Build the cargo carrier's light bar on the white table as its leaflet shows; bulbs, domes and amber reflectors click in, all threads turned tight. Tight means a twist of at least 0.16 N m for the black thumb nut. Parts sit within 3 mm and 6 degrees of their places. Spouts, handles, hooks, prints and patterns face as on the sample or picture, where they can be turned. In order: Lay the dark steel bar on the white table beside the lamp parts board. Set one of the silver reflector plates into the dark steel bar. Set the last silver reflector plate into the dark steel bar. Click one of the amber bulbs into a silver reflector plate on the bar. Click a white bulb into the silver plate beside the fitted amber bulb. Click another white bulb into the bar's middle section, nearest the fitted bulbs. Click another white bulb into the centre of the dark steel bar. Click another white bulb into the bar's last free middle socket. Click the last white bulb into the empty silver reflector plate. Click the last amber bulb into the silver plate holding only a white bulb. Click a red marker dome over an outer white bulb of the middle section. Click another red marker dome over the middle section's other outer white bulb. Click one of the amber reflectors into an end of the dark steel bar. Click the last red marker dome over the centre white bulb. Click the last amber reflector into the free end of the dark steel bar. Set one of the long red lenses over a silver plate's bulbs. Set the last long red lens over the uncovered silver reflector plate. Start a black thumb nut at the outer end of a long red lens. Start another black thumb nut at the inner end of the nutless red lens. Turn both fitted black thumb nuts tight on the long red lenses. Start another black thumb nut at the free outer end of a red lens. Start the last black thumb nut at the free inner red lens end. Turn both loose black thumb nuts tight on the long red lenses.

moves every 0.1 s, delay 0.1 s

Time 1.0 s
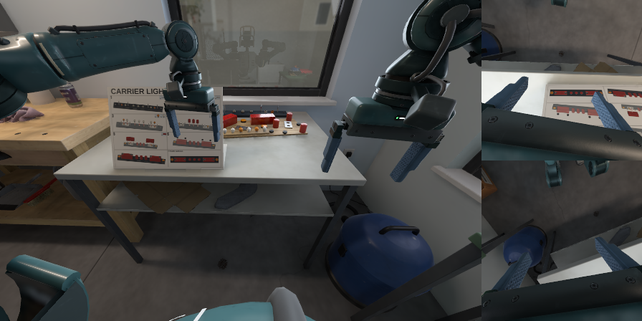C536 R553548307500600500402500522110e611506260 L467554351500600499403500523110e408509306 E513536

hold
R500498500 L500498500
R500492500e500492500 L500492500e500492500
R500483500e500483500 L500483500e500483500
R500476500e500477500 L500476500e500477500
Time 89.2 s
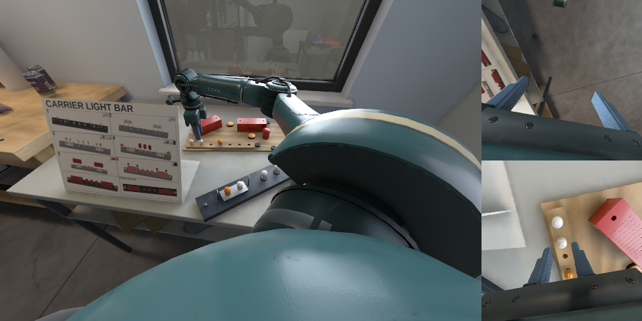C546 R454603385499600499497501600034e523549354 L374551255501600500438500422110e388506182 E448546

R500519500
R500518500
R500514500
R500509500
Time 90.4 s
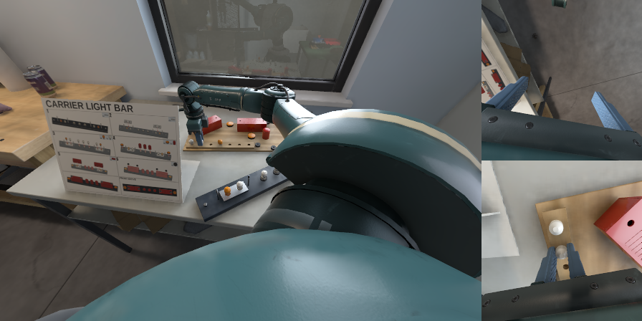C546 R454611385498600499497501600018e523553354 L374551255501600500438500422110e388506182 E448546

R500500500500500500492
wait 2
R500492500
R501484500
R507476498
R516474496500499500500
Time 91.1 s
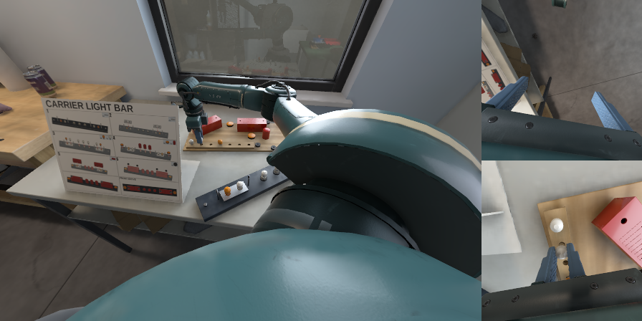C546 R455605385498600499497500600018e525550354 L374551255501600500438500422110e388506182 E448546

R529477492500496500500
R541482488500494499500
R549489485499493499500
R552493484499492500500
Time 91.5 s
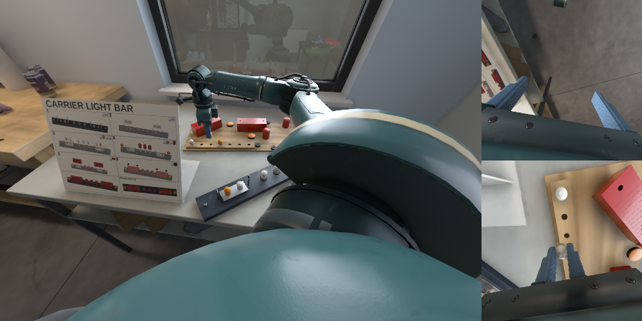C546 R471597380499600500490500599018e542547354 L374551255501600500438500422110e388506182 E448546

R553497483499491500500
R553499483499491500500
R553501482499491499500
R552501481500492499500
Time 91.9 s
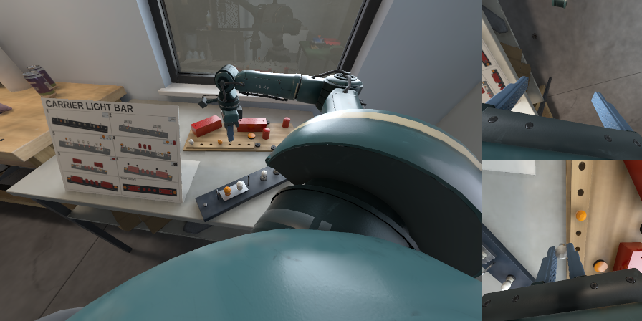C546 R496597372499600500476500597018e564542347 L374551255501600500438500422110e388506182 E448546

R552500480500492500500
R552500480499492500500
R551500479499491500500e543482464
R551500479499491500500
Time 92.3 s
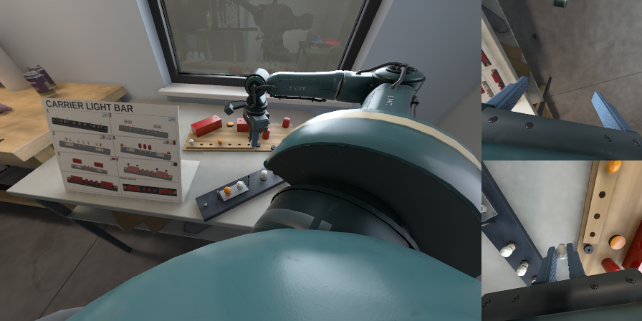C546 R515597365499600500465499594018e583534334 L374551255501600500438500422110e388506182 E448546

R550500478500492500500
R550502478500492499500
R547507478500493499500
R541511480499494500500e520487460
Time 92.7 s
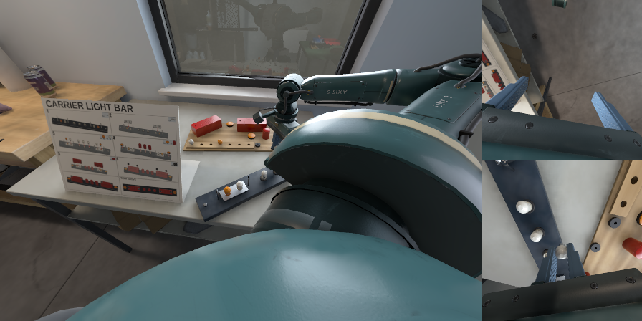C546 R535598356499600501455499589018e597526315 L373551255501600500438500422110e388506182 E448546

R527514487e513495474
R513514494500498500500
R504509498
hold
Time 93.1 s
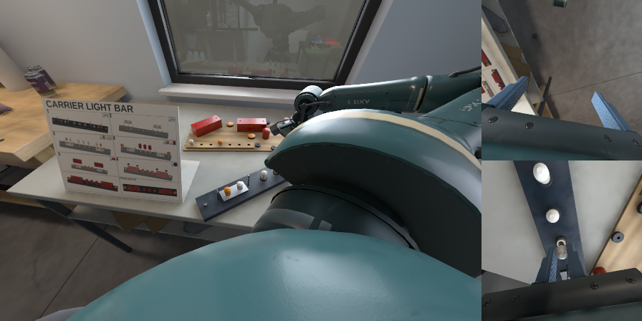C546 R543603352499600500451499587018e600525308 L374551255501600500438500422110e388506182 E448546

R500500500
hold
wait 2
R500503500
R500506500
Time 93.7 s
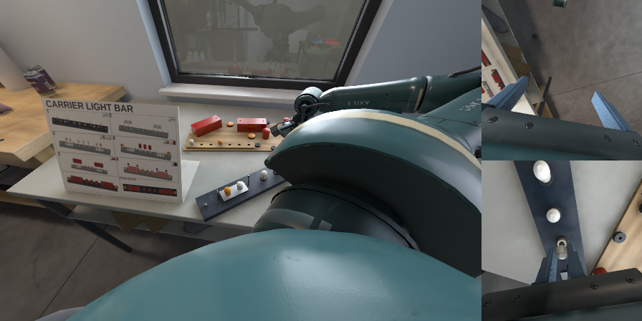C546 R543604352499600500451499587018e600525309 L374551255501600500438500422110e388506182 E448546

R500507501
R500506501
R500504500
hold
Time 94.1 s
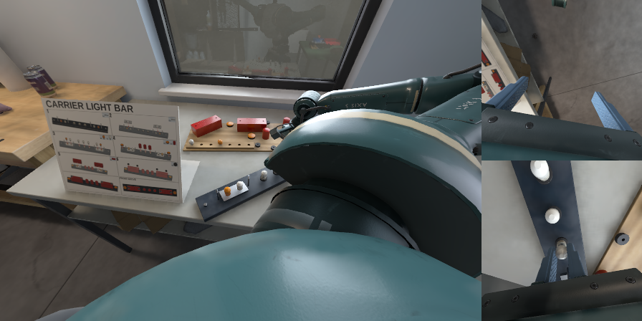C546 R543606352499600500451499587018e599525310 L374551255501600500438500422110e388506182 E448546

hold
hold
R500508500
R500515500
R500516500
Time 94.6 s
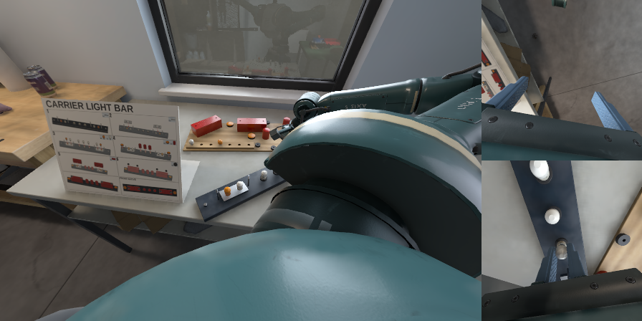C546 R543608353499600500452499587018e599525311 L374551255501600500438500422110e388506182 E448546

R500517500
R500518500
R500517500
R499511500
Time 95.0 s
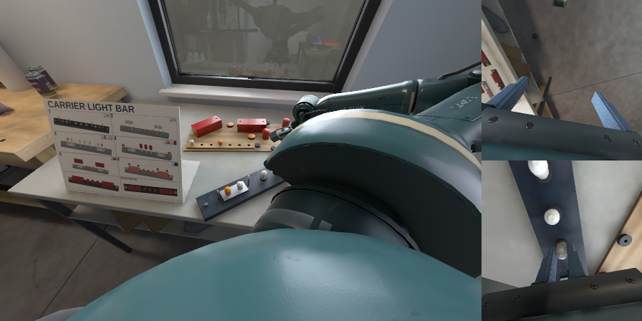C546 R543608353499600501451498587018e599525312 L374552255501600500438500422110e388506183 E448546

R499504500
R499501500
R499499500
R499498500
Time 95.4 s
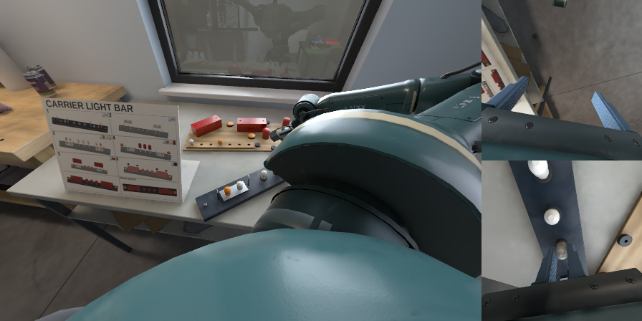C546 R543608352499600501451499587018e599525310 L373551255501600500438500422110e388506182 E448546

hold
hold
R500500500500500500500
hold
hold
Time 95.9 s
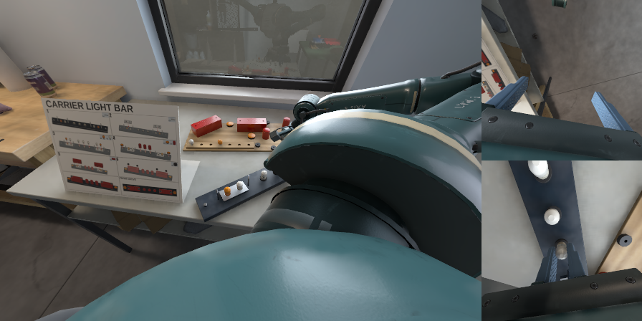C546 R543608352499600501452498587018e599524310 L374551255501600500438500422110e388506182 E448546

hold
R500500500500500500512
hold
hold
hold
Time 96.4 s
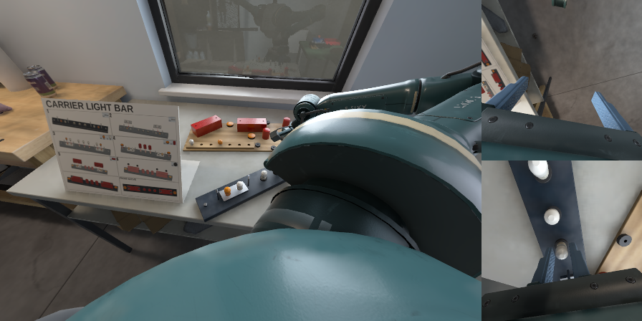C546 R543608352499600501451498587030e599524310 L374551255501600500438500422110e388506182 E448546

R500499500
R500492500499500500500
R499482500
R494471504499501500500
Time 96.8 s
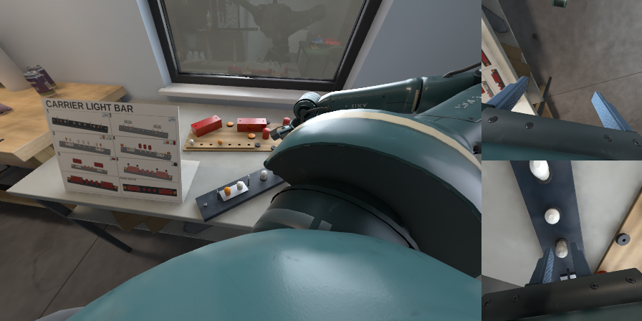C546 R543604352499600500452499587030e600524309 L374551255501600500438500422110e388506182 E448546

R488464509500501500503
R478472517500502500500e492509520
R468486524500504500500e483515536
R459496529500505499500
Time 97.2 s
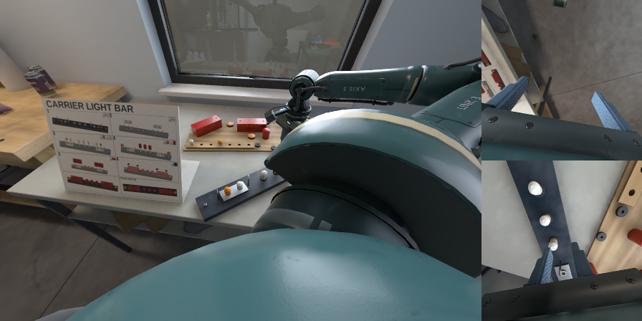C546 R534593359499600500454499589033e596527317 L373551255501600500438500422110e388506182 E448546

R454500531500505499500
R451501529500505500500
R450501527500505500500
R449500525500505500500
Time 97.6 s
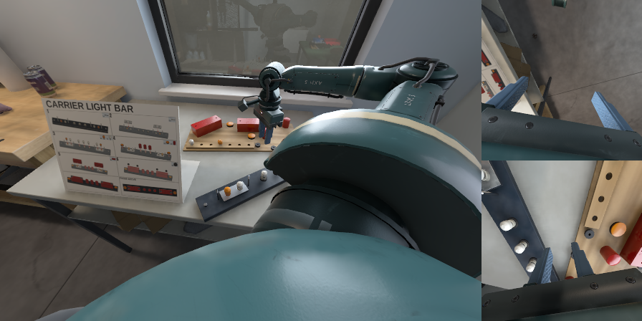C546 R514593371499600499461500592033e581535336 L374551255501600500438500422110e388506182 E448546

R448500523501505500500
R447500521501505501500
R445500518501505501500
R444500516501505500500
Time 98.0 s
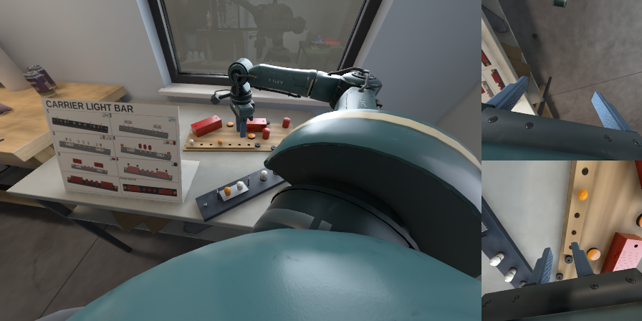C546 R492593379499600499468500595033e561543349 L374551255501600500438500422110e388506182 E448546

R444500513501505500500e444510518
R444500511500505500500
R443500509501505500500
R443501506501504500500
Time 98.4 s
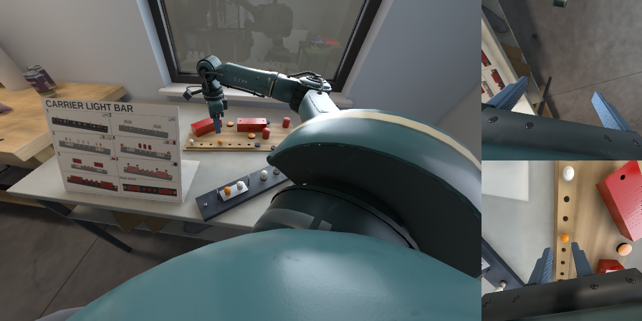C546 R468593384499600499475501597033e537547354 L374551255501600500438500422110e388506182 E448546

R444502504501504501500
R450509502500504501500
R458517501501503500500
R473521501501502500500
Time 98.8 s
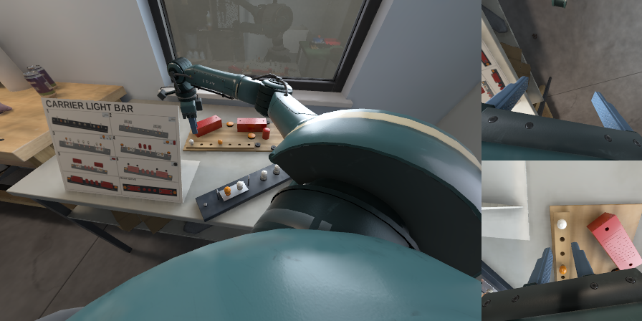C546 R446597385500600499481501598033e515549353 L374551255501600500438500422110e388506182 E448546

R487520500
R497513500
hold
hold
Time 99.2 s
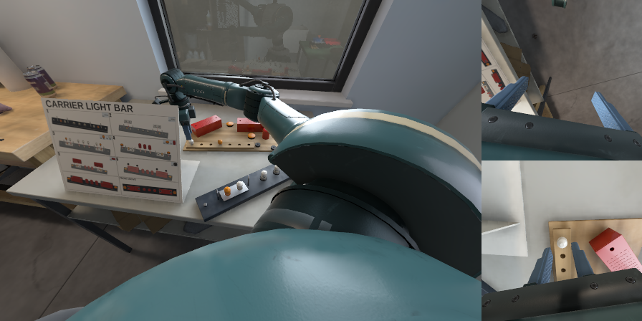C546 R444602385499600499482501598033e512551352 L374551255501600500438500422110e388506182 E448546

hold
R500506501
R500513501
R500519500
R500519500
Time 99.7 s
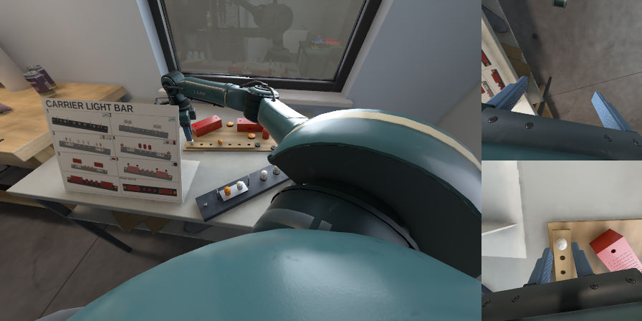C546 R444606385499600499482501598033e512552352 L374551255501600500438500422110e388506182 E448546

R500516500
R500510500
R501505500
R500502500
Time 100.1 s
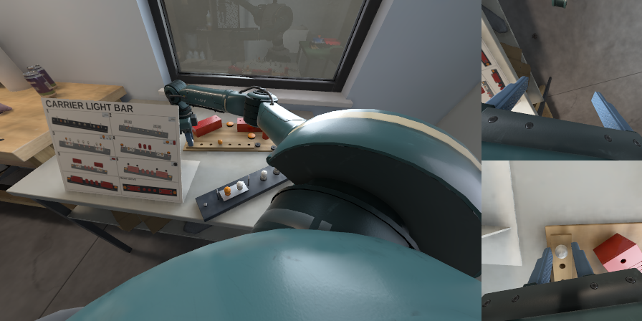C546 R444611385499600499482501598033e512554351 L374551255501600500438500422110e388506182 E448546

hold
R500500500500500500479
hold
hold
